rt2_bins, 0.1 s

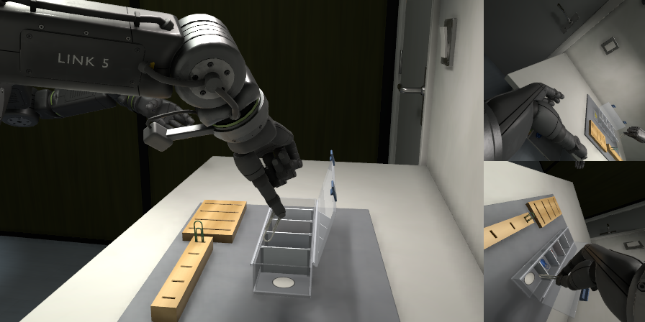R 642 -249 107, 42 -10 -90, 9 99 -7, 0, tips 12 35 105, 14 42 105, 6 37 57, -8 35 51, -18 34 46. L 400 286 128, 34 -94 -9, -85 -34 41, 81, tips 13 10 103, 18 -89 104, 3 -89 105, -11 -90 102, -24 -88 86. Base. Camera 641 -791 302, -7 97 -25, 100 7 -1

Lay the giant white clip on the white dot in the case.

0 129 128 127 129 128 128 255 128 128 128 128 128 128 128 128 128 128 128 128 128 128 128 128 128 128 128 128 128 0 128 128 128 128 128 128 128 128 128 128 128 128 128 128 128 128 128 128
